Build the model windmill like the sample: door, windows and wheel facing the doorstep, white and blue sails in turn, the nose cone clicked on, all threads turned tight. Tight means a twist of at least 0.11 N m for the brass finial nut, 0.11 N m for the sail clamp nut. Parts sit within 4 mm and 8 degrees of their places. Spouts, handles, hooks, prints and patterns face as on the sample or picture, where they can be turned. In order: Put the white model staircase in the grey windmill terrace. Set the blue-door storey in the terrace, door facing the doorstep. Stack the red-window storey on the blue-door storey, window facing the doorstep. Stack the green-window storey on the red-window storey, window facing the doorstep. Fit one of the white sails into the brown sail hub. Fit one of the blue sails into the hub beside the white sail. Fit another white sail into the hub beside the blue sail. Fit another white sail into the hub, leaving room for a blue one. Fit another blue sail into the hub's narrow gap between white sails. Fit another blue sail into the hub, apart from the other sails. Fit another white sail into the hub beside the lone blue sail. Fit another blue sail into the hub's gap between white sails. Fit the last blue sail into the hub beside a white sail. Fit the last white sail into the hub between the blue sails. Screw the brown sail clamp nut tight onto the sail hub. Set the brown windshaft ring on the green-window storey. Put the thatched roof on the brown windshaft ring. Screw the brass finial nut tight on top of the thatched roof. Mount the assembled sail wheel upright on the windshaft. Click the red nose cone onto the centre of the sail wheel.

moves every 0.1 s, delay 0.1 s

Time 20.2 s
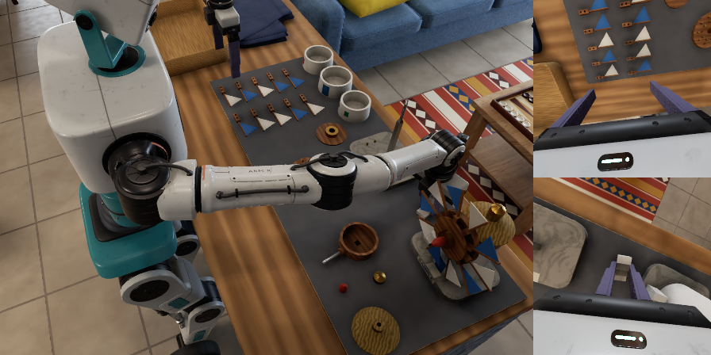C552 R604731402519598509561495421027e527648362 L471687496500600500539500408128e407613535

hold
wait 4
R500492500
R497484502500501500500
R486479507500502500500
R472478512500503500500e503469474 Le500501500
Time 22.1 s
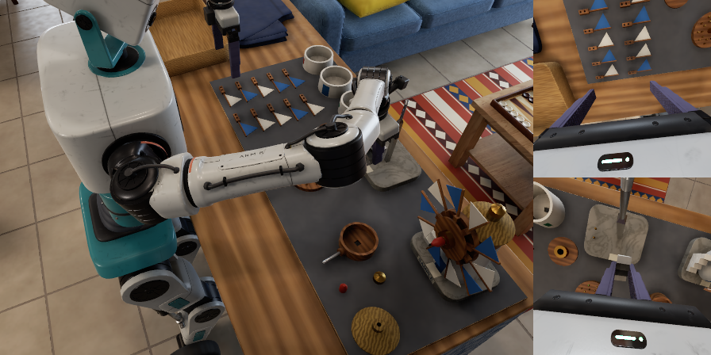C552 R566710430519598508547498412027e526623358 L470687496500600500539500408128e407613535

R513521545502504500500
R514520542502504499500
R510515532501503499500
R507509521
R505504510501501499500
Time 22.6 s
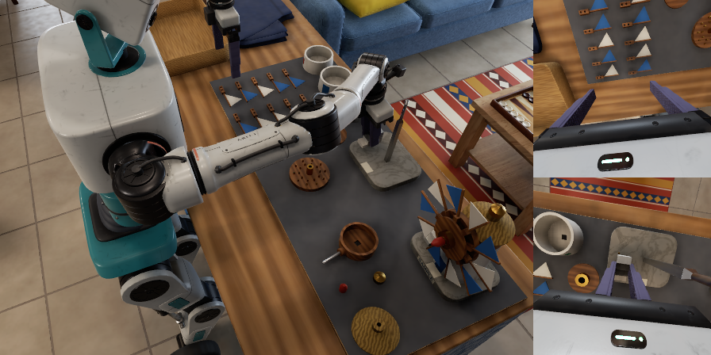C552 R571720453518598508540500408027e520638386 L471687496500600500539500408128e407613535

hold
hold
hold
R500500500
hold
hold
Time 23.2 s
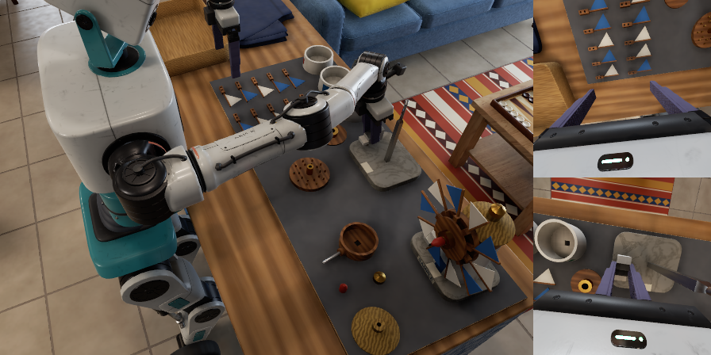C552 R572721456519598508539500408027e518640389 L471687496500600500539500408128e407613535

R501503501
R502506501
R501509501
R500510501
R501510500
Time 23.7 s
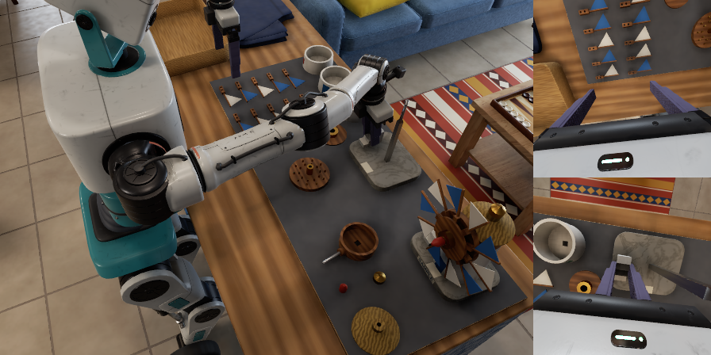C552 R573724456519598508539500408027e517642391 L471687496500600500539500408128e407613535

R500508500
R500504500
R500503500
hold
hold
R500503500500500500511
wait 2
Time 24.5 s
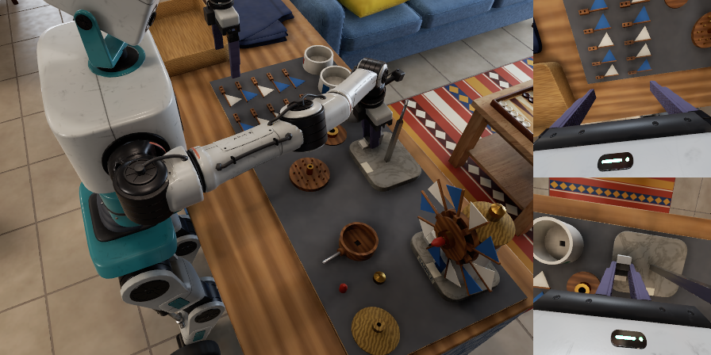C552 R573726456519598508539500408027e517644392 L470687496500600500539500408128e407613535

hold
hold
hold
R499496500 L505499501500501499496
R498488499 L513498504500502497500
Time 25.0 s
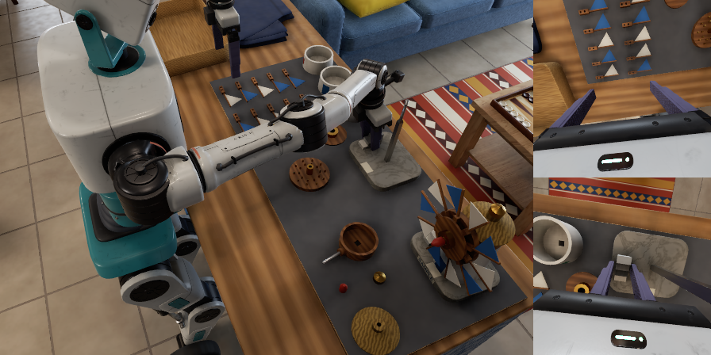C552 R573727456519598508539500408038e517644392 L470687496500600500539500408128e407613535

R496479496 L525498509500504493500
R493472491 L539498514499507489500
R490470481499500502500 L549501517500509487500e507503501
R486472467499500503500 L553505518501509486500e511503500
R483474457499500504500e512467451 L552511517501509485500e512507501
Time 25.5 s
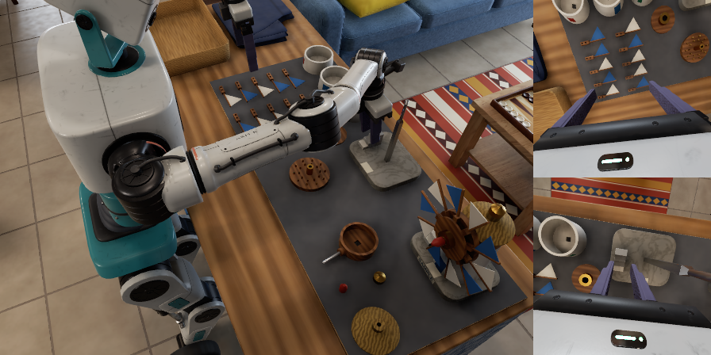C552 R570715452519598508539500408038e521634382 L487686502515599498529494404124e410614535

R483474453498500504500 L550519517502508485500
R482476453498500504500 L548524517503508486500
R482480452498500504500 L548525517503508486500
R482484449498500504500 L548525516503507486500e519513500
R481489448498500505500 L547525516503507486500e520514499
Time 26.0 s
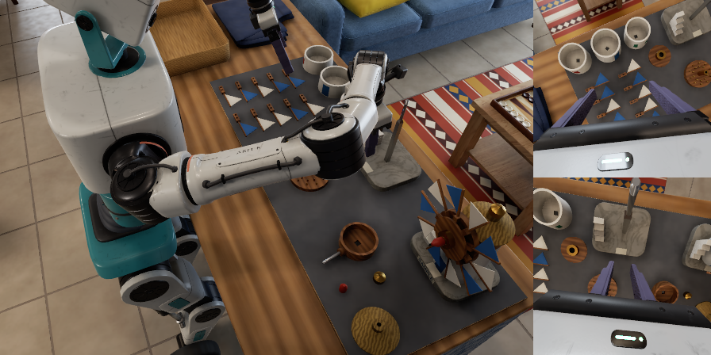C552 R560701427514599506539500408038e525618354 L515697511539592497511492401124e418620536

R481494448498500505500 L547525516503508485500e520518499
R481498447497500505500 L547525516503508485500
R481500447497500504500 L547524516503507486500
R481501447498500504500 L545524515503507487500
R481501448498500504500 L537520513503506488500
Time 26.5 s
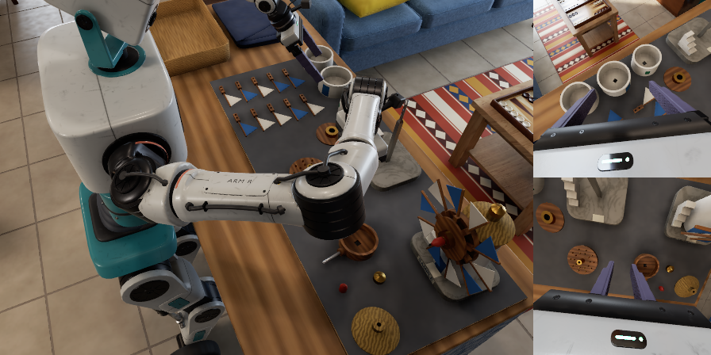C552 R549698398507600503539500408038e520615327 L542710519561579493494496400124e431631534

R481502448497500505500 L526513509502503491500
R484503457498500504500 L515507505501501495500
R489503470
R494503482498500502500 L501500501500500499500
L500500501
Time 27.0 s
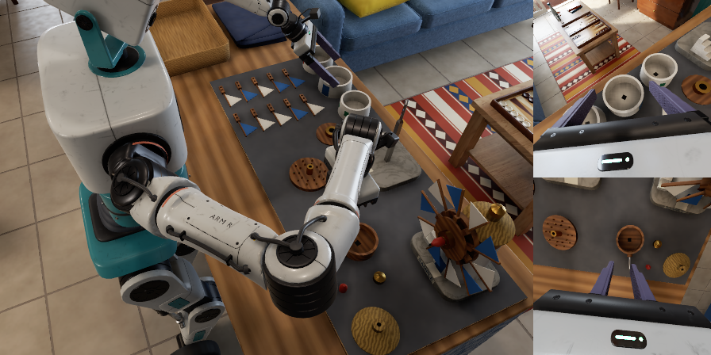C552 R539699374501600502539501408038e510621305 L554717523570571491488500401124e437641532

hold
hold
hold
hold
hold
L502505499
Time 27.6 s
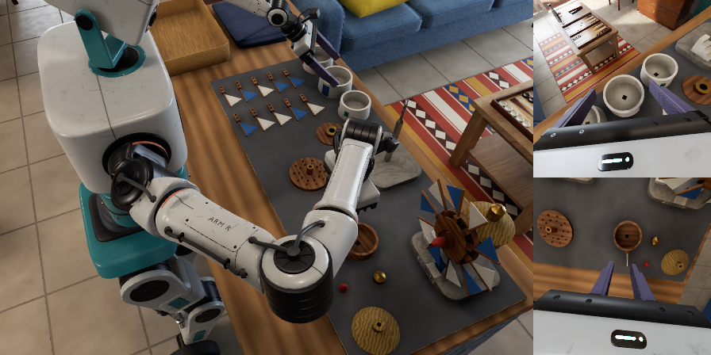C552 R539699373500600500539500408038e509621305 L554717524570571491488500401124e437641532

L504510498
L506514498e511505495
Re499497500 L506515499
L505514500
L504511500
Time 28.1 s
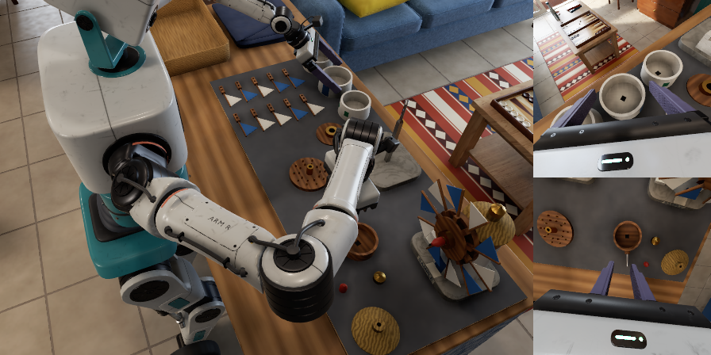C552 R539699373500600500539500408038e509621305 L557723523570571491488500401124e441644531

L502506500
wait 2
L500500500500500500460
L500500500500500500460
L500500500500500500460
hold
